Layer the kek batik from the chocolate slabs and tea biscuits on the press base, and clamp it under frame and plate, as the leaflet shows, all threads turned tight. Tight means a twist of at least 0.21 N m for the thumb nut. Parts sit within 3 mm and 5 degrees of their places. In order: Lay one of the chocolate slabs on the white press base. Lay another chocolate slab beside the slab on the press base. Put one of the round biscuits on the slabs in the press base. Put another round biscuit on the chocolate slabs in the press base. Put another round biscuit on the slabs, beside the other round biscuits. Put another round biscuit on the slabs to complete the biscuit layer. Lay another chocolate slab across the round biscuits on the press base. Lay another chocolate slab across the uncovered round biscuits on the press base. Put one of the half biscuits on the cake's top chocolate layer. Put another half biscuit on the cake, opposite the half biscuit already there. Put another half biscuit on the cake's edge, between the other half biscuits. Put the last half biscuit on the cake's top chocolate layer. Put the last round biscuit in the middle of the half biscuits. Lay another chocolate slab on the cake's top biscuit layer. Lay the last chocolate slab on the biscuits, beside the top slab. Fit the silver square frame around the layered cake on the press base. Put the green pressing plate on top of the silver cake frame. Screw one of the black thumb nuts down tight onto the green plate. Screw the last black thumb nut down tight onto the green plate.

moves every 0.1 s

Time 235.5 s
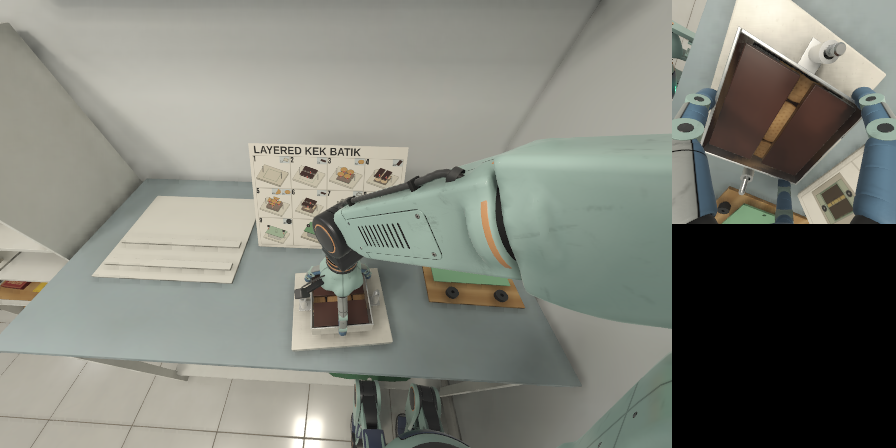C550 R504628303499600501493499600142t500416645i575543643m426543644e546510251

Rt502509503
Rt502509503
Rt502509503
R500500500t502508503i479492507m521492507
R500501500t501503501i491497503m509497503
R500502500499500500500t500499500i501500500m499500500
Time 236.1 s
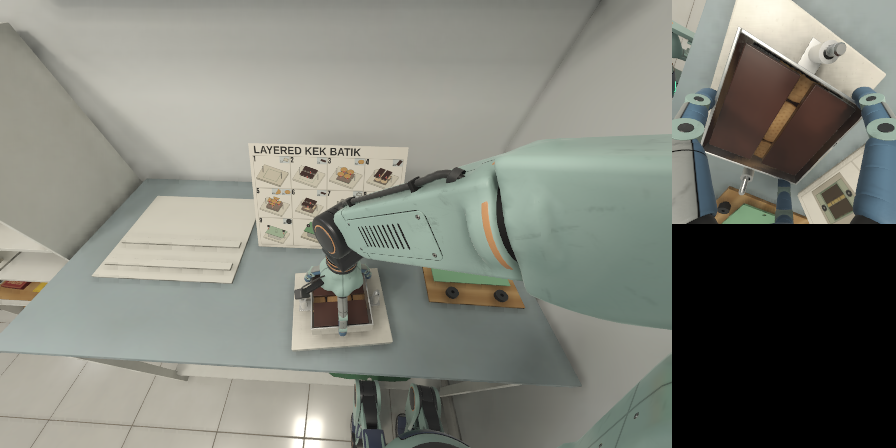C550 R504628303499600501493499600142t500416644i576544643m425543644e546510251

Rt500497499i502502498m498501498
Rt500496498i503502497m497502497
Rt500486491i509506492m491506492
Rt500490494i510506492m491506493
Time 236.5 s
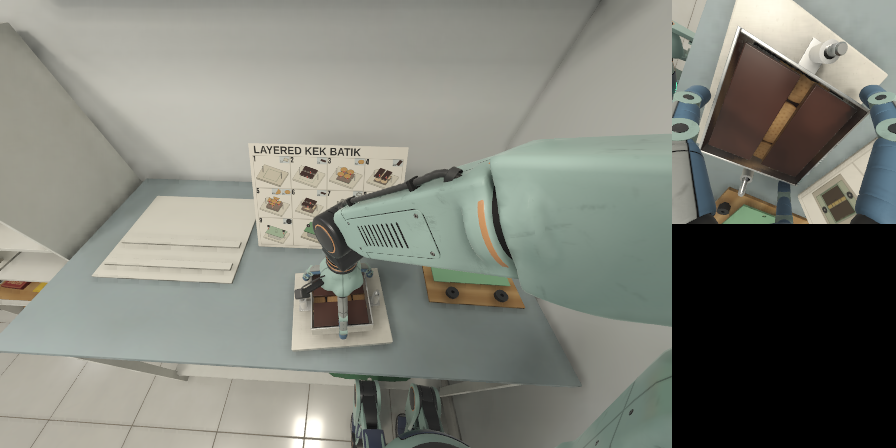C550 R504628303499600500493500600142t500409641i580546640m421546640e546510251

Rt500495497i505503497m496502498
Rt500501501i498499502m500499501
hold
hold
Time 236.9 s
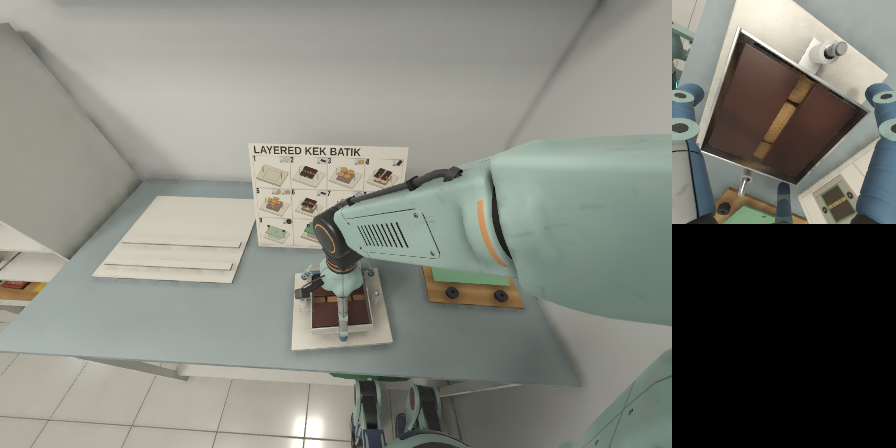C550 R504628303499600500493500600142t500405638i583548638m417547638e546510251

R500499500
hold
R500495500
R500490500
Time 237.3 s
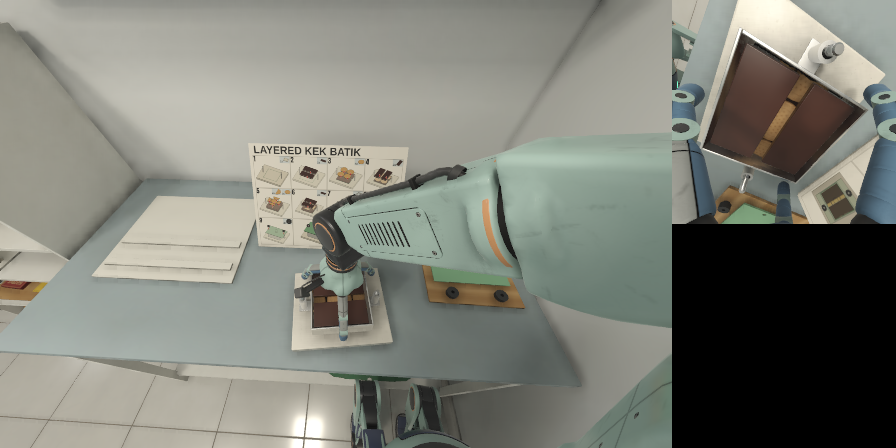C550 R504627303499600500493500600142t500405639i582548638m417547638e546510250

R500484500
R500481500
R500486500
R500494500
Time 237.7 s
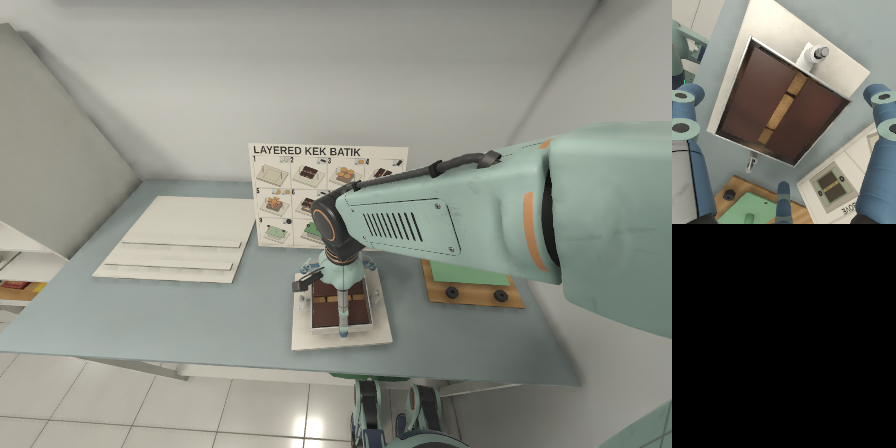C550 R504620303499600500493500600142t500405639i582548638m417547638e549509247

hold
hold
R504487501t500510506i492495506m508496506
R510475504500502501500t500513508i490494508m510495508
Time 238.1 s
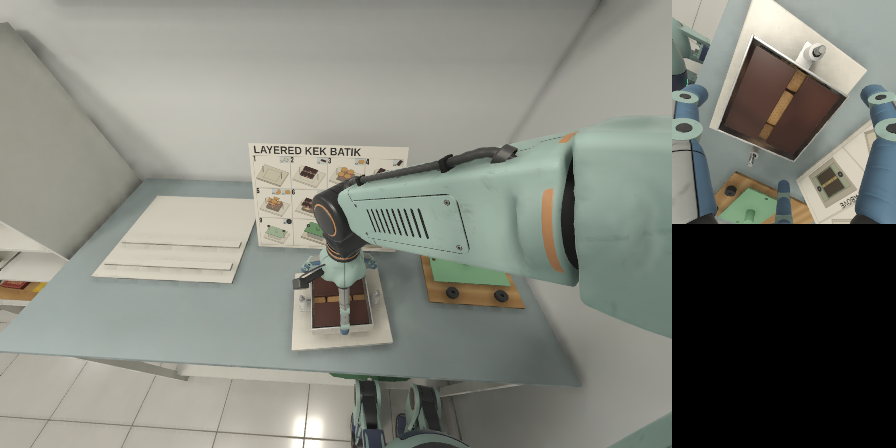C550 R505618303499600500493500600142t500407640i581547640m419546640e550509246

R529476509500512500500t500511507i490494507m511494507
R546485515500524500500t500508503i490494504m512493504
R555492518499533500500t500507501i489494502m512493502
R556498518499537499500t500506500i489494500m511494500
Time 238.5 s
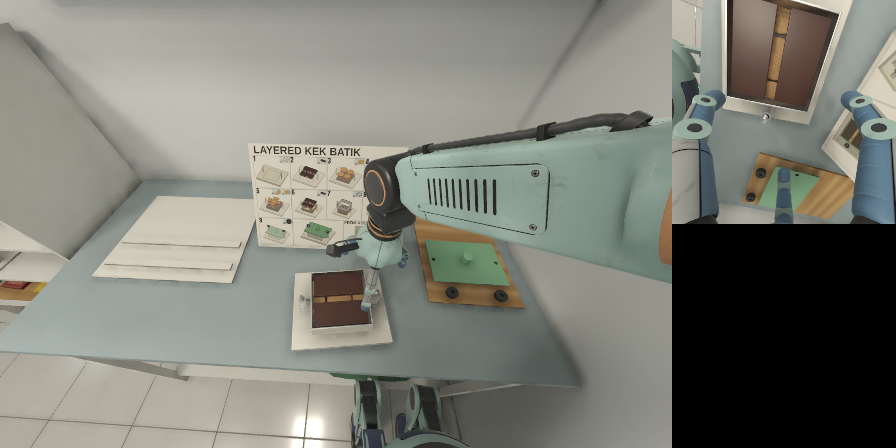C550 R521611308498600500524501597139t500421647i567539647m434538647e554507240

R555500518500539498500t500504500i490494500m510495500
R552500517500539498500t500507500i491494500m509495500
R551500516500539499500t500509500i490494500m510494500
R551501516500540499500t500509500i490494500m510494500
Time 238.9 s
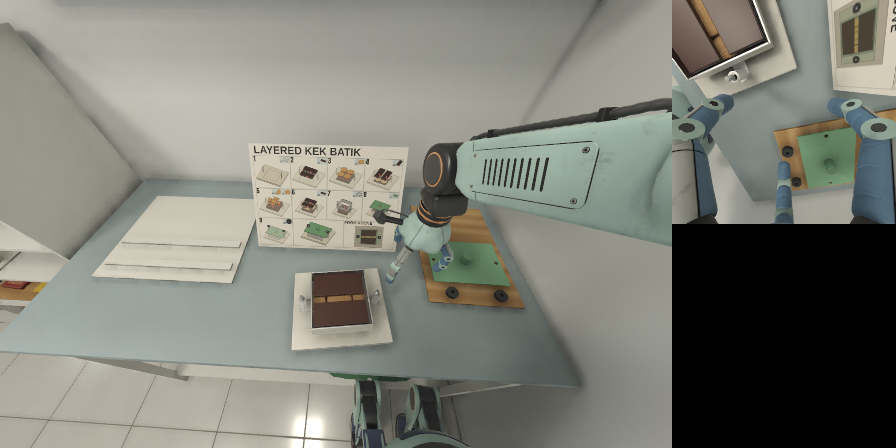C550 R544610316498600500573501568113t500430647i554531647m447531647e555507240

R550501516500540498500t500509500i490495500m510494500
R550501516500540498500t500508500i490494500m510494500
R550501516500539499500t500509500i490494500m510494500
R551501516500539499500t500509500i490494500m510494500
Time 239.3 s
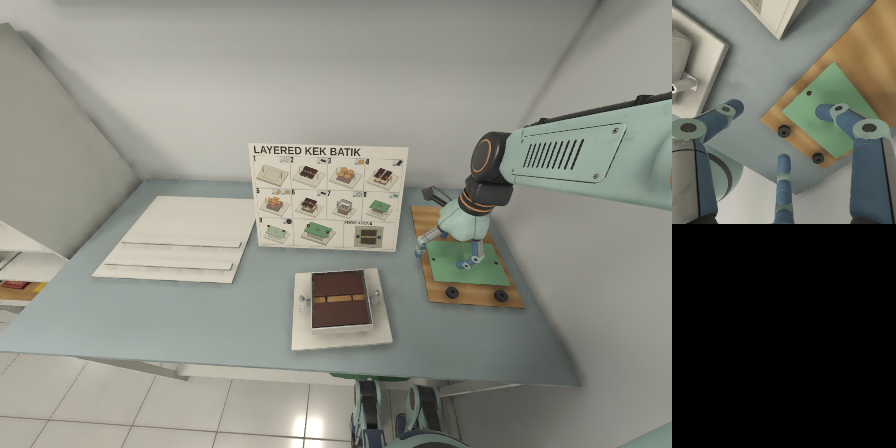C550 R568610323499600500600501509084t500443647i541523647m460523647e556509246

R554502517499540499500t500509500i490494500m510494500
R554504517499539499500t500509500i489494500m511494500
R550516516500537499500t500509500i489494500m510494500
R542529513500533498500t500511500i495497500m505497500
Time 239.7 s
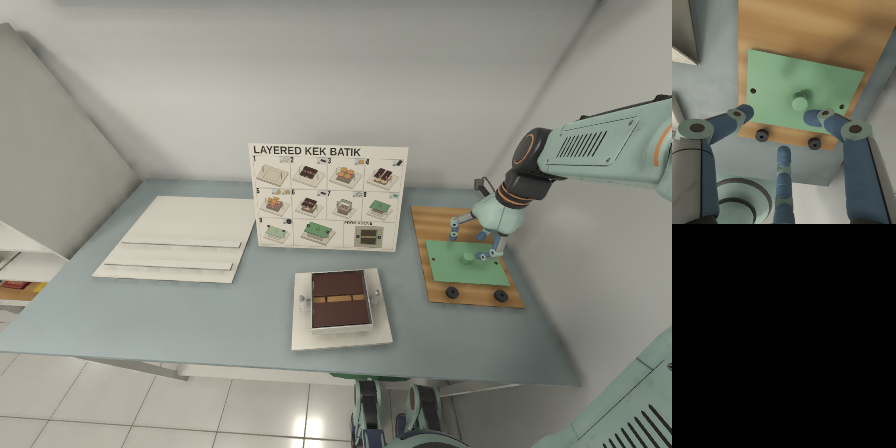C550 R590615330499600500589501454057t500455647i528516647m472516647e561513257

R525534508500520498500t500512500i496498500m504498500
R509531503t500513500
R501519500t500503499i495497499m505497499
Rt500509497i486492495m513492495
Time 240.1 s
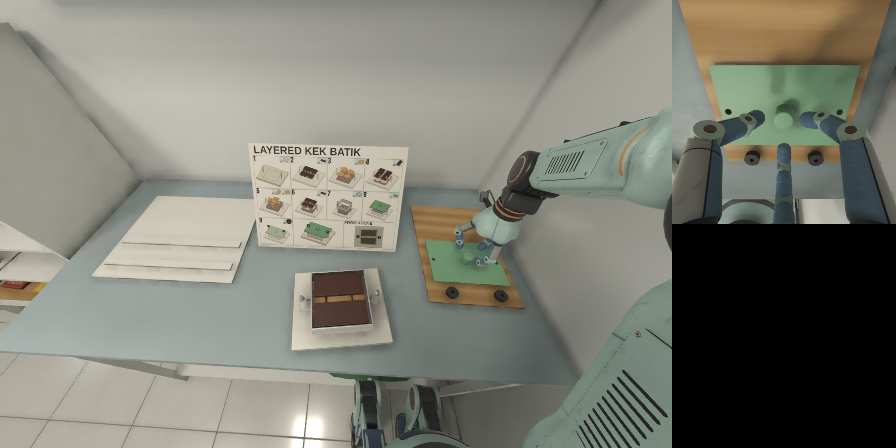C550 R594625331500600500583500444043t500466647i524514646m477514646e565517264

Rt500505499i496498499m504498499
Rt500510498i493496497m507496497
Rt500500501i507504502m492504502
Ri507504502
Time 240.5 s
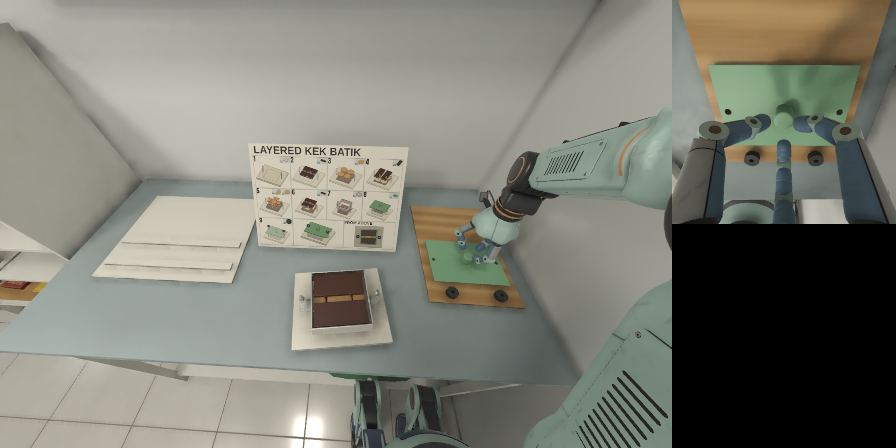C550 R594625331500600500583500444029t500474645i518510644m482510644e565517264

hold
Rm497502501
hold
hold
R500510501
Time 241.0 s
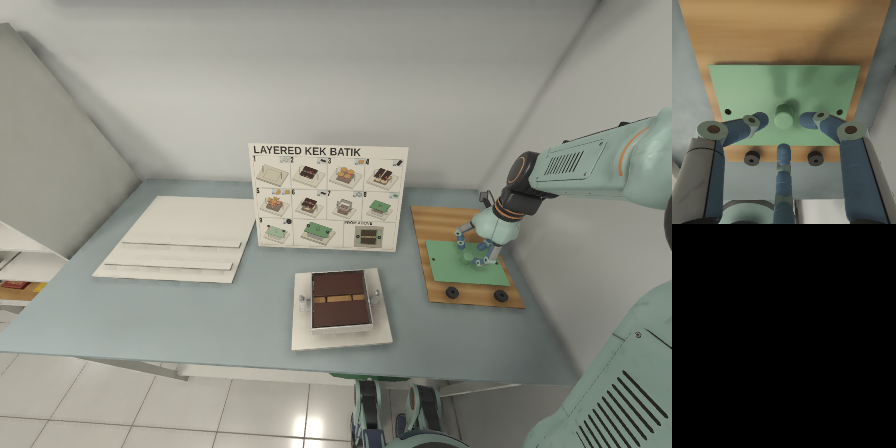C550 R594625331500600500583500444041t500471646i525514646m475514646e565517264

R501519501
R501521500
R500518499
R499510500
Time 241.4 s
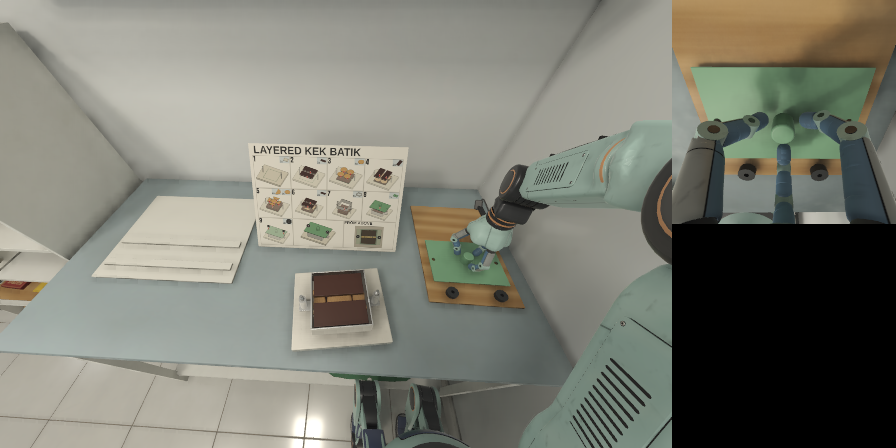C550 R595632331500600500583500444041t500471646i525514646m475514646e567519268

hold
R500500500
hold
Rt500504500i496498500m504498500
hold
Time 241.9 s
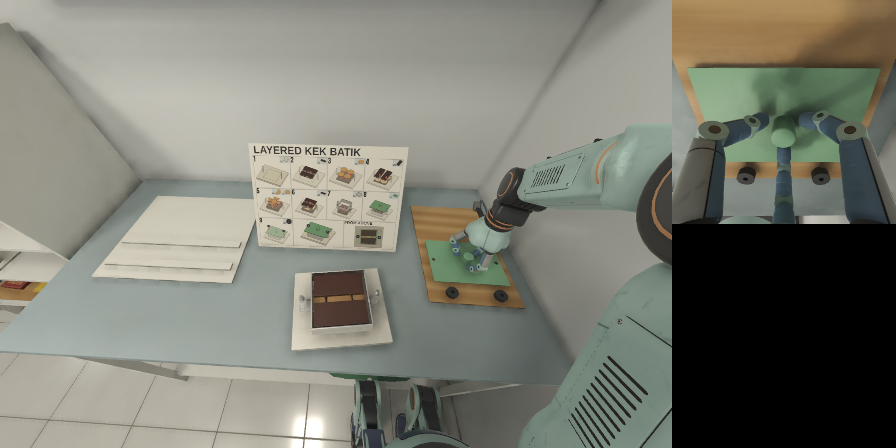C550 R594634331500600500583500444038t500473646i523513646m477513646e567519268

Rt500504500i496498500m504498500
Rt500504500i496498500m504498500
Rt500504500i496498500m504498500
Rt500504500i496498500m504498500
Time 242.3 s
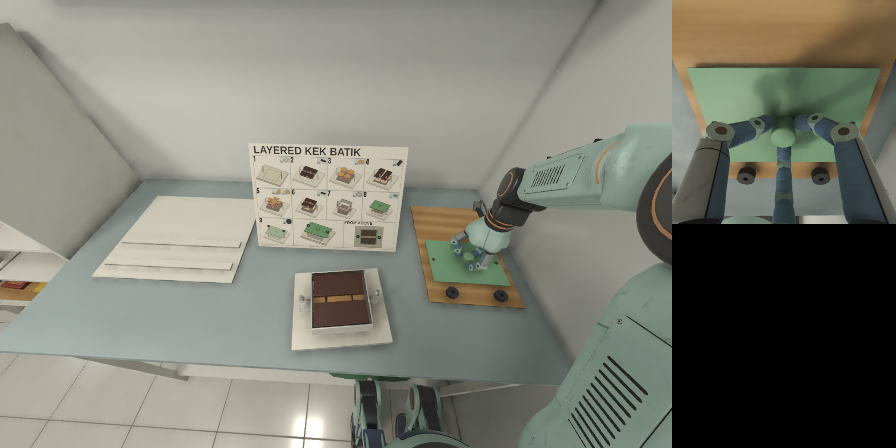C550 R594634331500600500583500444027t500478646i519511646m481511647e567519268

Rt500504500i496498500m504498500
Rt500502500i496497500m500499500
Ri499499499m502499499
Rt500505497i493496496m508495496
Rt500509496i489493494m513492494
Rm512493494
Ri490494495
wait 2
R500490500
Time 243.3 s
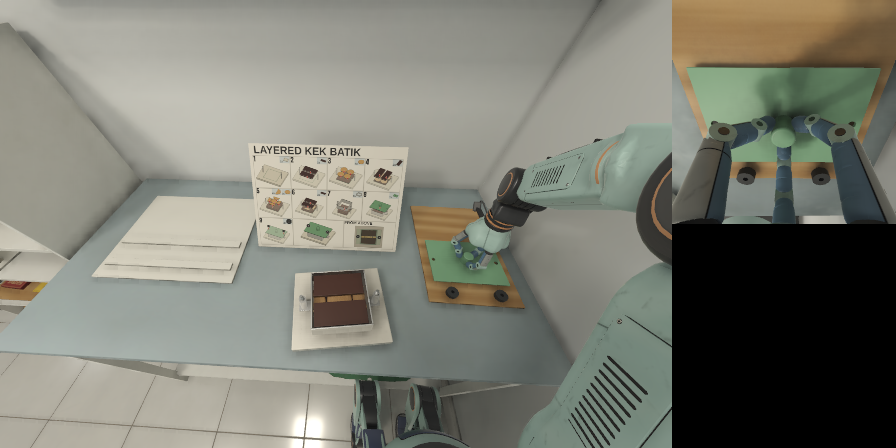C550 R594634331500600500583500444022t500480646i516509646m483510646e567519268

R500478500
R500464500
R497453499t500509496i489494494m511493494
R484452495500499500500t500511495i487493493m513492493
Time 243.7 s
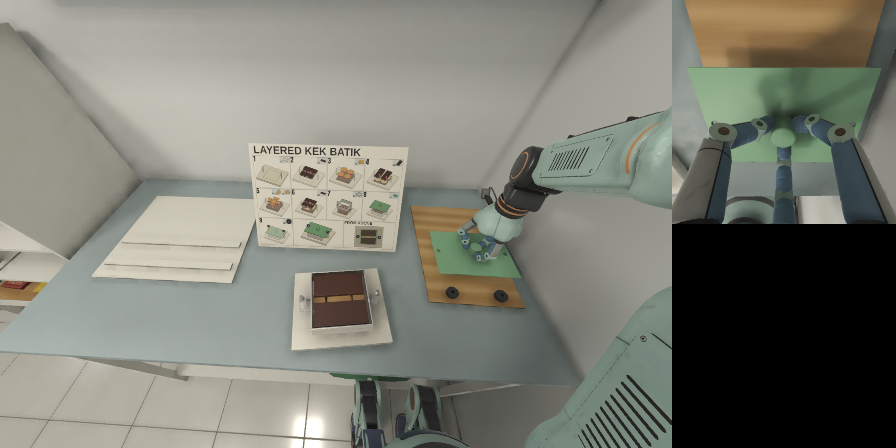C550 R594620331500600501583500444022t500480646i516509646m483510646e564515262

R468459489500498500500t500512495i486492493m515491493
R452475484499497500500m515491492
R442491481499497501500i486491492
R438499479
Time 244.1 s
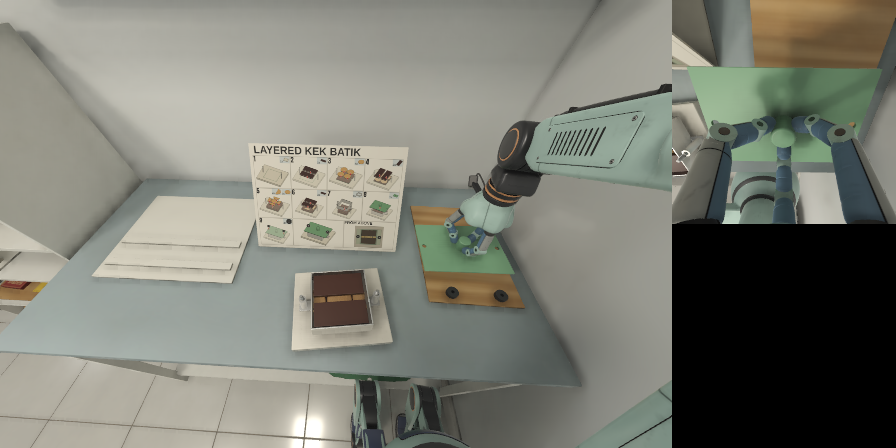C550 R575608325501600500585499447022t500481646i516509646m483510646e557509249

R437500478500498501500
R437500479500497501500
R437500479499497501500
R438500479499497501500
